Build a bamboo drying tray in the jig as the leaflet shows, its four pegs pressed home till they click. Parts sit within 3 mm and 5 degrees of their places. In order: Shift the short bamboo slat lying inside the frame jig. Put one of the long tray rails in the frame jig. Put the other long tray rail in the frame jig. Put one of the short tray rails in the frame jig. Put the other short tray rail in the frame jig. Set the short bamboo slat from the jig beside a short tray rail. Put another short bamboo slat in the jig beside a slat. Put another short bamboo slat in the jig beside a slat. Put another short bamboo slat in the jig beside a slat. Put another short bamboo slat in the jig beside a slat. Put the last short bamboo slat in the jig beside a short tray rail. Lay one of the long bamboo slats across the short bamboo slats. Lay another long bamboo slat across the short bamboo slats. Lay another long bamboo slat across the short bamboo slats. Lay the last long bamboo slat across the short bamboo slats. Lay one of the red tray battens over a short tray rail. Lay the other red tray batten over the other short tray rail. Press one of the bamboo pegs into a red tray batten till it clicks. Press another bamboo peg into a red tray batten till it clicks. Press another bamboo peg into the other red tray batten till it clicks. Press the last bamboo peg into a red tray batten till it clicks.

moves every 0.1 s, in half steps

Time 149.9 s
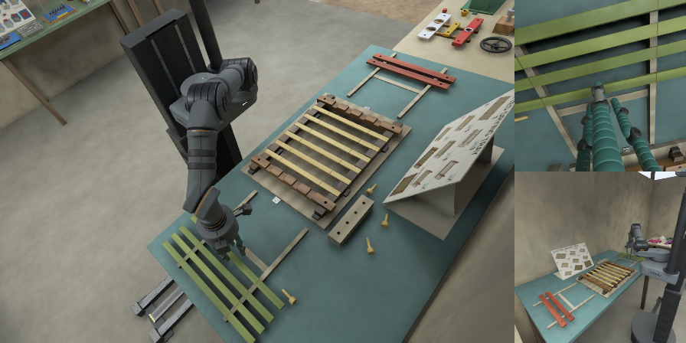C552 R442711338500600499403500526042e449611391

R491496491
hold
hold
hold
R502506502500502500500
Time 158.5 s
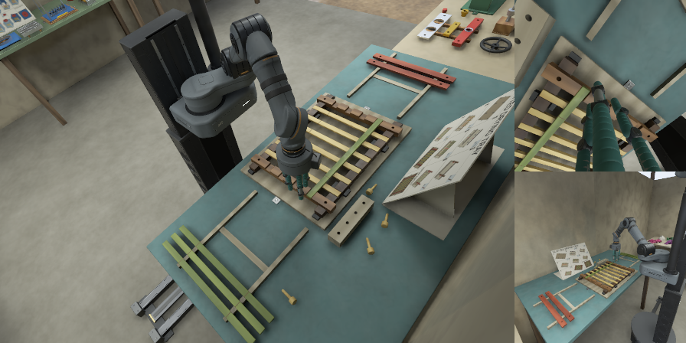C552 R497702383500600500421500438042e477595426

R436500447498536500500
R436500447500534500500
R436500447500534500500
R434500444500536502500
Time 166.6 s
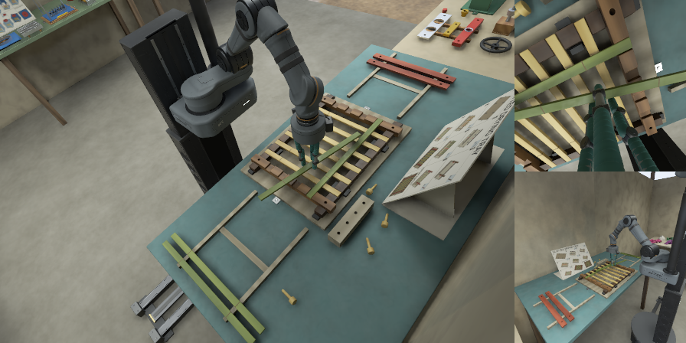C552 R510701410500600500457500410030e483589445

R572500576502470500500e530508551
R568500572500476498500
R563504565500480498500
R552508552500486498500
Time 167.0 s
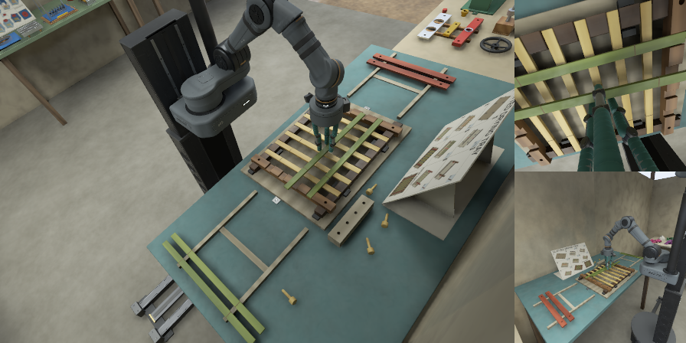C552 R525702426500600500474500403030e490591455

R537512537
R520510522
R507506509
hold
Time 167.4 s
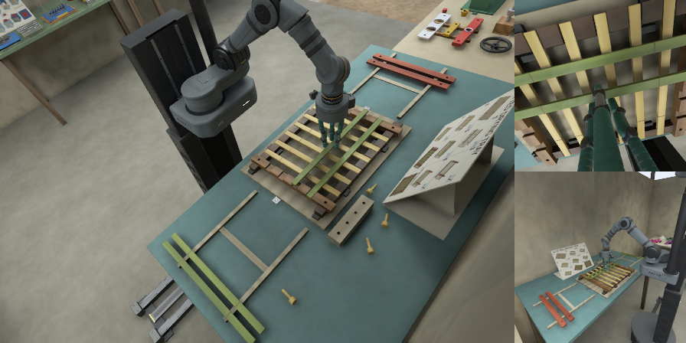C552 R529704430500600500475500403030e493593458

hold
hold
R500502498
R500508498
R500512498498500500500
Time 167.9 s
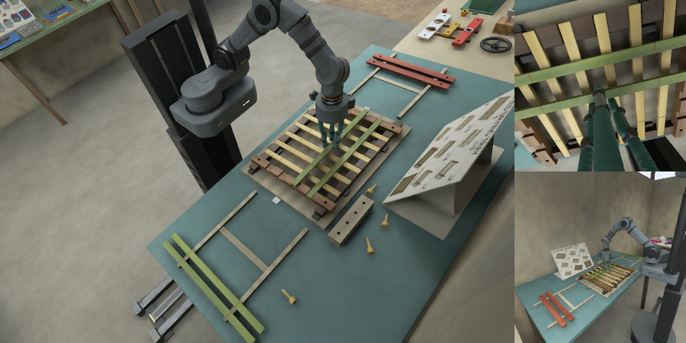C552 R529704430500600500475500403030e493593458

R500512500
R500512502
R500512500
R500508498
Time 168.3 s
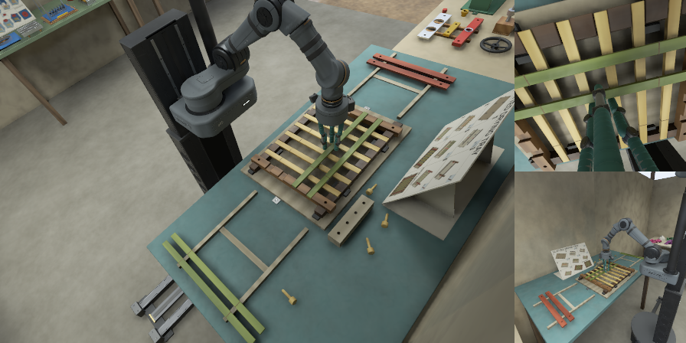C552 R529707430500600499475499403030e494594458

R500504500500500500510
R500502500500500502509
hold
R500500500500500500500
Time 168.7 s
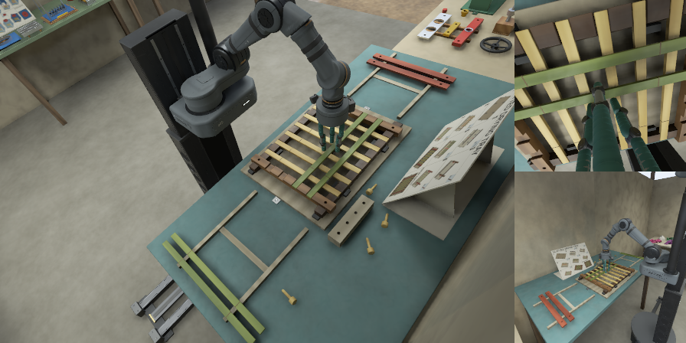C552 R529708430500600499475499403039e494595457

hold
hold
R500488500
R498476498
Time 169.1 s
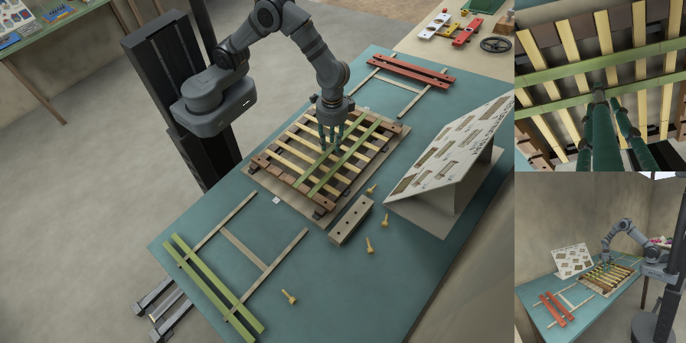C552 R529707430500600499476499403039e494594458

R489474487500504500503
R474480474500508500500
R456488454500514500500
R441492437502520500500
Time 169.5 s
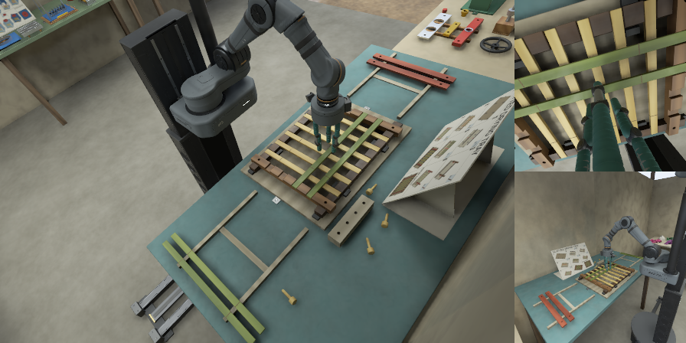C552 R525702426500600499471499404042e490591455

R432496428502526500500
R430500426500528500500e465500459
R428500426500530500500e465506457
R428498428500534502500
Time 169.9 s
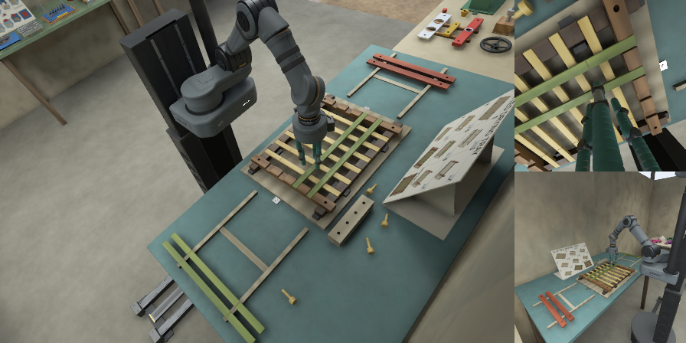C552 R508702408501600500450500413042e482590445

R432500426500536502500
R434502428500536502500
R433500430500536500500
R435498433498536500500
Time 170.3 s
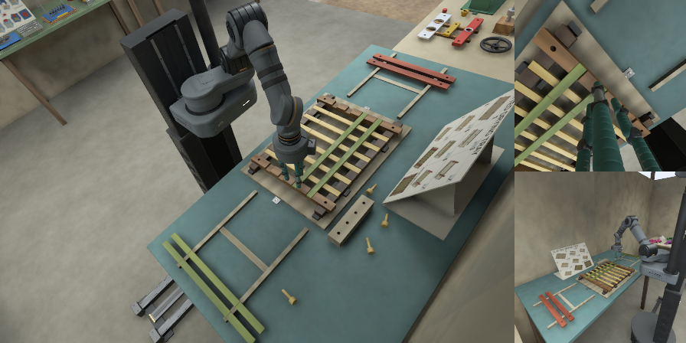C552 R493702392500600500428500431042e475591434

R437500435498536502500
R439502435500536502500
R439500433500536500500
R437500435498536500500e470516455
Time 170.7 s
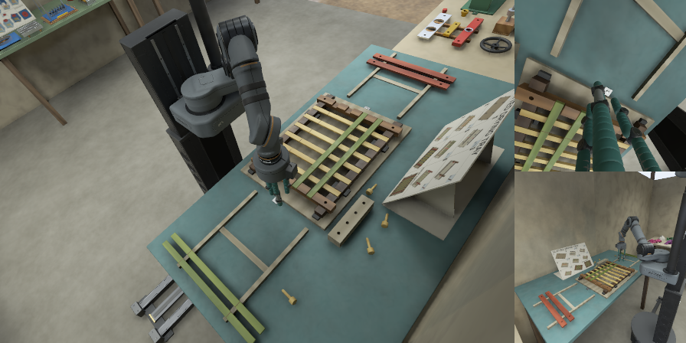C552 R479702377500600500411500453042e469593423

R437500435498536500500e470518455
R437500435500536500500e468520451
R435500431500534500500e466522447
R432502428500534502500
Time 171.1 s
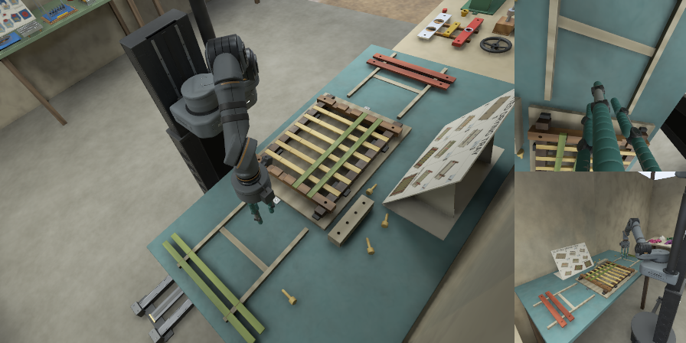C552 R464701362500600501402500479042e462597412

R432502428498536502500
R432500426498536500500
R430500426498532500500
R428500424498530500500
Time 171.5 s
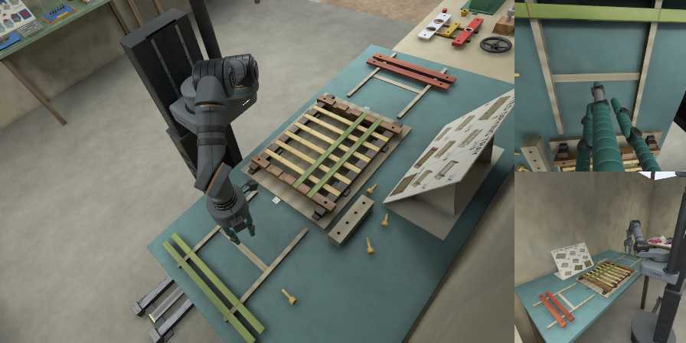C552 R451701348500600501400500503042e454603398

R430502426498526500500
R433506430498522500500
R441516437498516500500
R450526446498510500500
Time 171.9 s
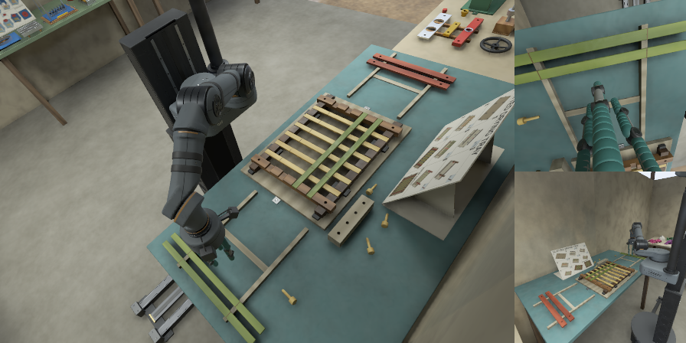C552 R436703332500600501402500522042e444610384

R467532465
R483530483e489532487
R497518494e498520498
R500506500498500500500
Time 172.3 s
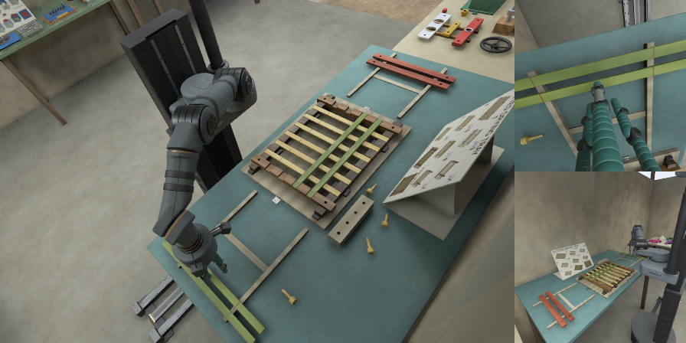C552 R429709325500600501403500525042e440616379

hold
R500498500
hold
hold
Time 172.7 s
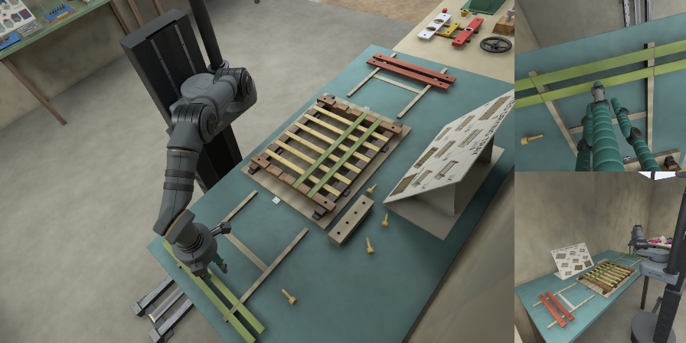C552 R429709325500600500403500525042e440616379

R502500500
hold
hold
R500508500
R500516500498500502500
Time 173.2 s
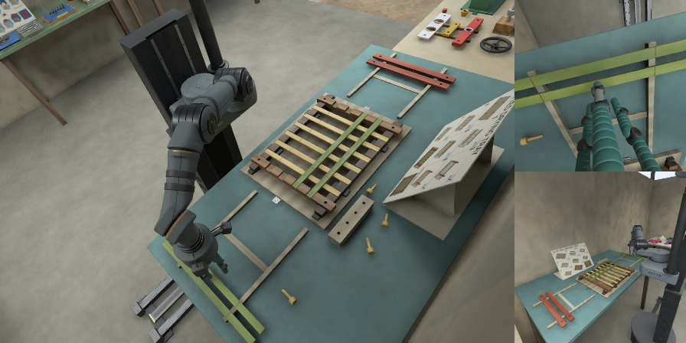C552 R429710325500600500403500525042e440616379

R500516500
R500512500
R502506502
R504504504
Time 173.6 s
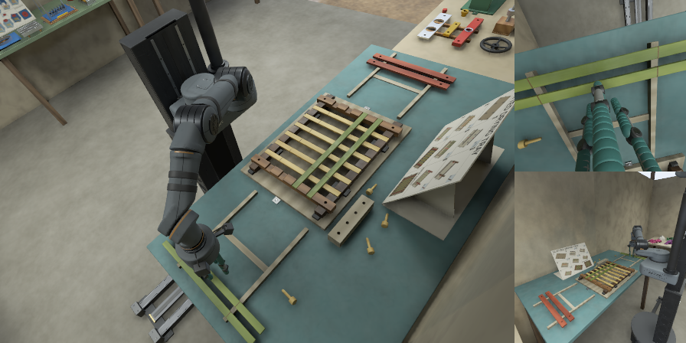C552 R430712325499600499403499525042e441617380

R507504507
R509504509
R509504509
R505504506
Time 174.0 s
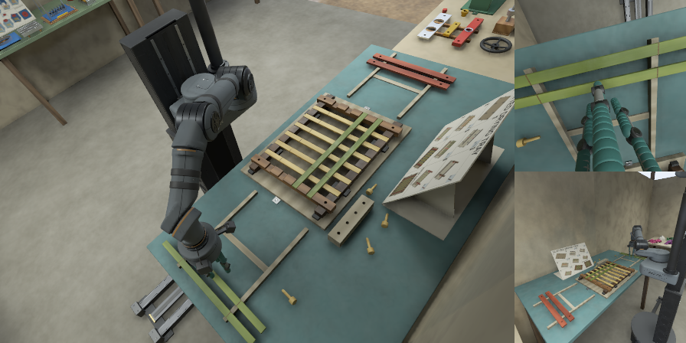C552 R431712326499600498403499525042e442617381

R504500504
R502496502
R495494494
R485492487
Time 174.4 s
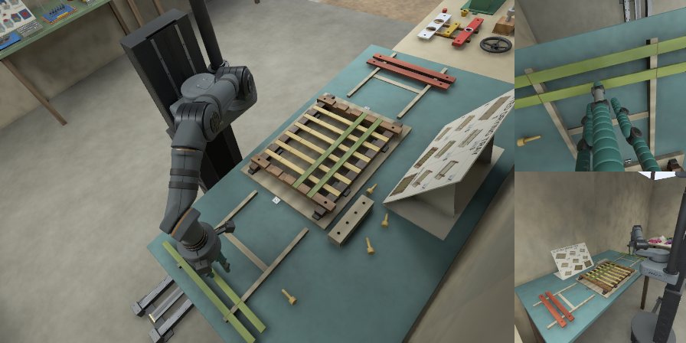C552 R431711326499600499403499525042e442616381

R483494485
R485496485
hold
R496500498
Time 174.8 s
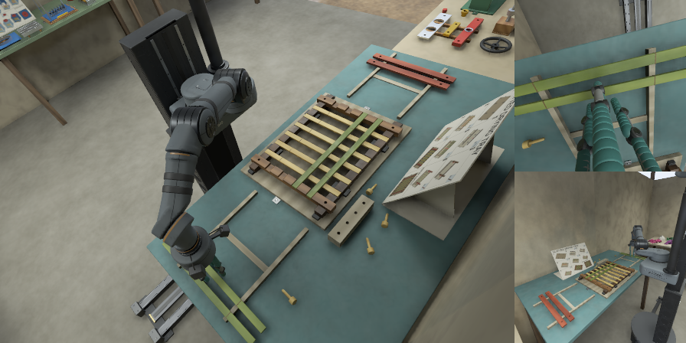C552 R428710323499600499403500525042e439617378

R500500500
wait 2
R500506500500502500500
R502512500500504498500
R502514500
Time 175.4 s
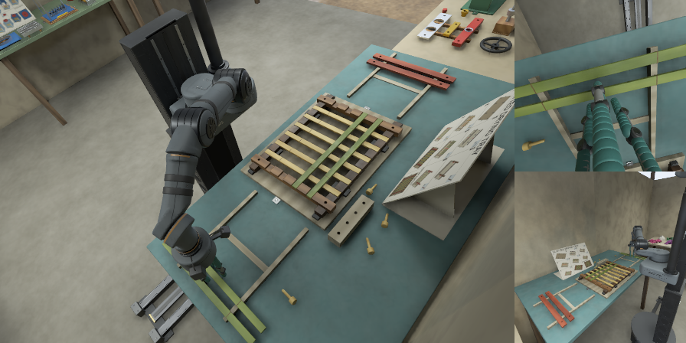C552 R428712323500600499404500527042e439618378

R500512500
R500508500
hold
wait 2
R500500500500500500478
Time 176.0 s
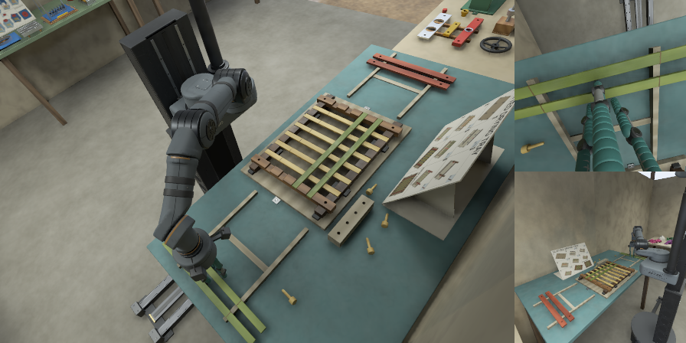C552 R428713323500600499404500527042e439619378

hold
hold
hold
hold
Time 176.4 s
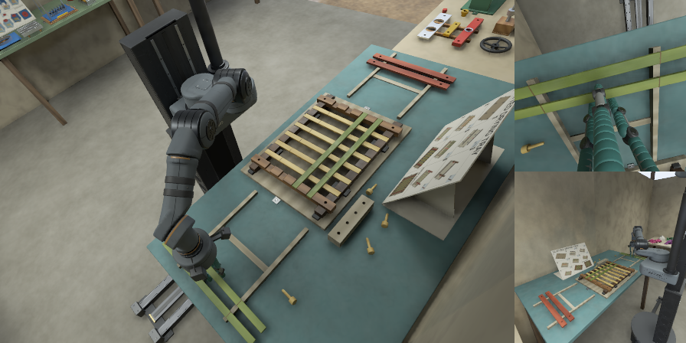C552 R428713323500600499404500527031e439619378

hold
hold
hold
R500494500
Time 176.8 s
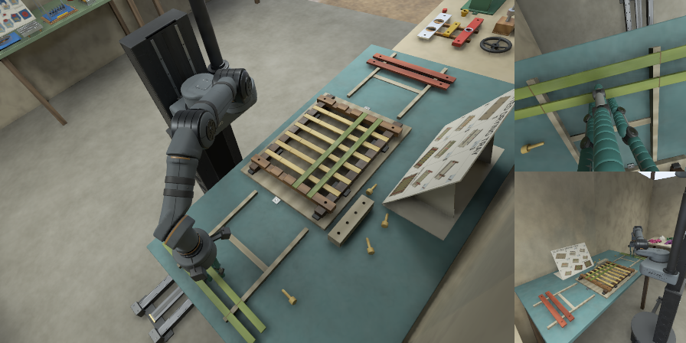C552 R428713323500600499404500527030e439619378

R500482500
R502468504500498500500
R507460509500494500500
R522458526500488500500
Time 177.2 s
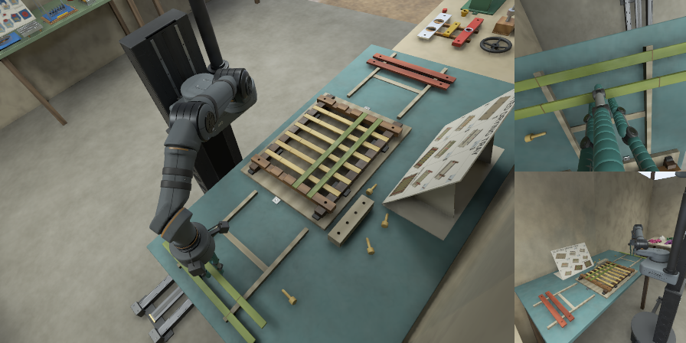C552 R428707324500600499403501525030e440614380

R540460551502482500500
R554470571502478500500
R562484581502476502500e546466570
R561496583502472502500
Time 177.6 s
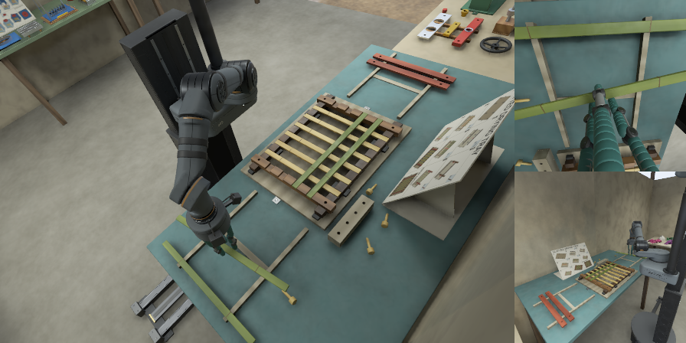C552 R441701340500600498400500506030e448605393

R563500583502468500500
R564500581502466500500
R562500581502466500500
R562500581504466500500
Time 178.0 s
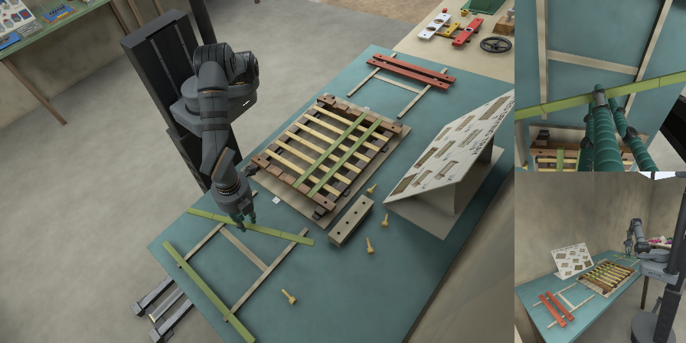C552 R455701359500600498402500480030e456598409

R562500581504464500500
R560500577502464500500
R558498575502464500500
R558498577502464500500
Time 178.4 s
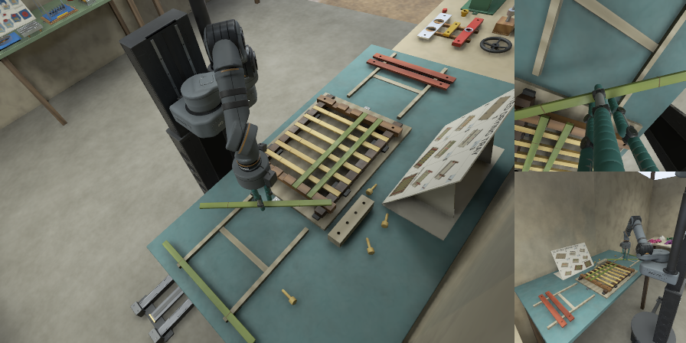C552 R468701376500600499411500453030e463592421

R556500577502464500500e523488560
R558500575500464500500
R558498577500464500500
R560500577502464500500
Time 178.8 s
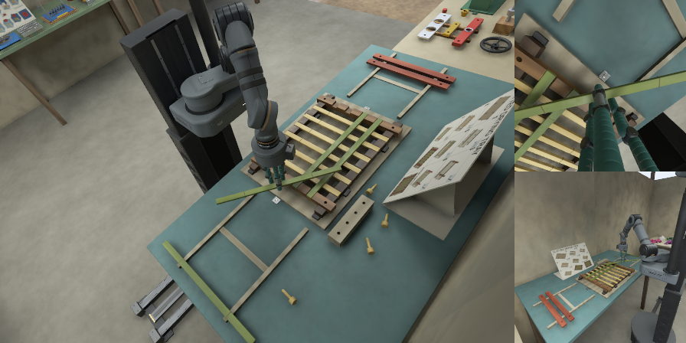C552 R481701393500600499428499431030e468589435

R562500577502464500500
R562500579502464500500
R561500583502464500500
R561500583502468500500
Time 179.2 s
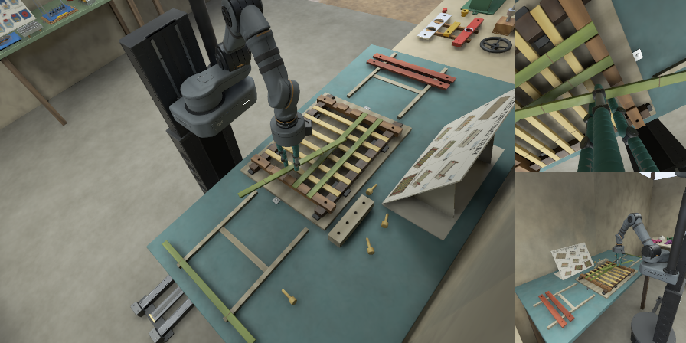C552 R495701411500600500450500414030e474586447

R564500581500470500500
R564500581500472500500
R562500581502474500500e522504550
R558500575502478498500
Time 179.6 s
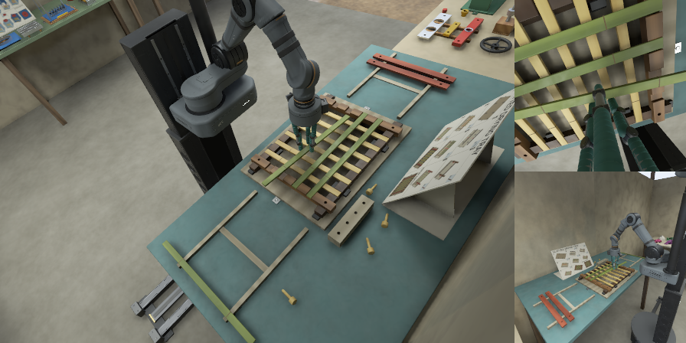C552 R508701427499600499467499406030e480586458

R554504571502484498500
R544508556500490498500
R531512539
R516510521
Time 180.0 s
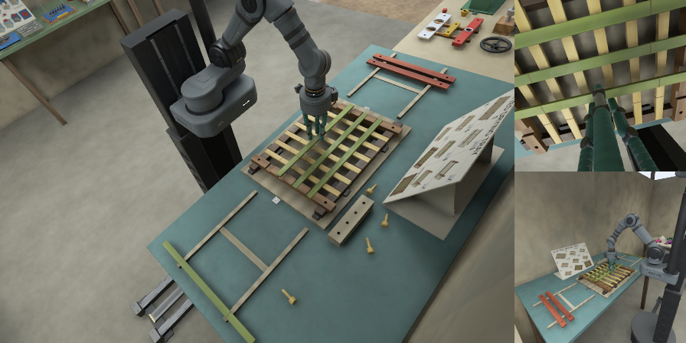C552 R518703440500600500475500403030e485587466

R505506508
hold
hold
R500498500500498500500
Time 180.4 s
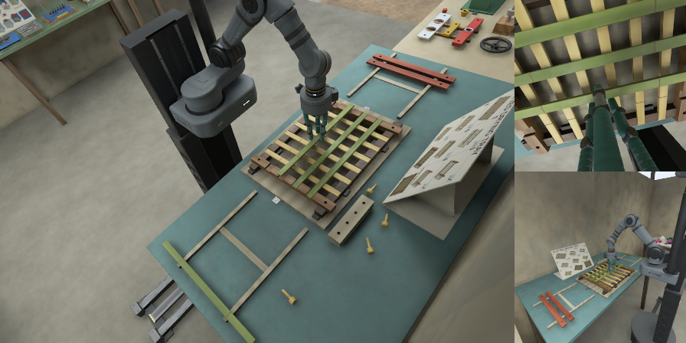C552 R518703441500600500475500403030e485588466

hold
hold
R500506498
R500510498
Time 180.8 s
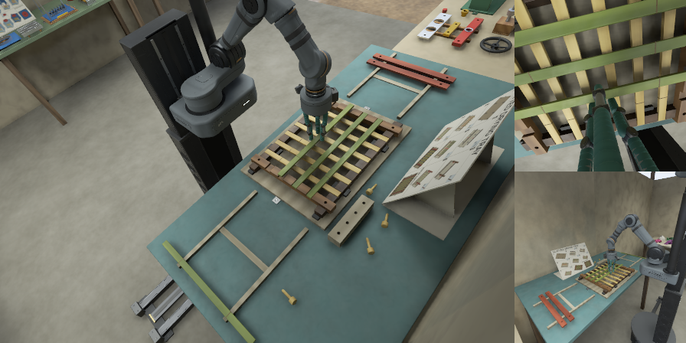C552 R518704441500600500476500403030e485588466

R500512498
R500512500
R500512502
R500512500
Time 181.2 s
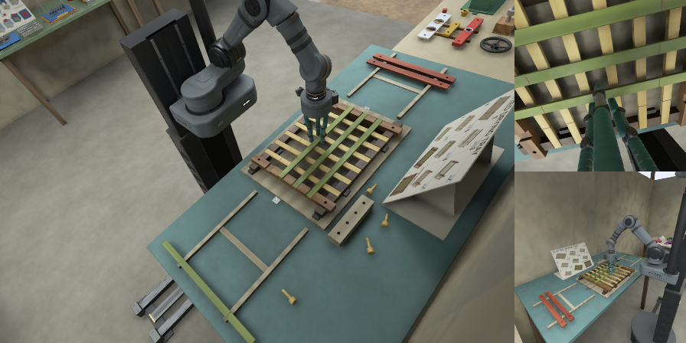C552 R518707441500600500476500403030e487589465

R500508500
R500504500500500500510
R500502500500500500509
hold
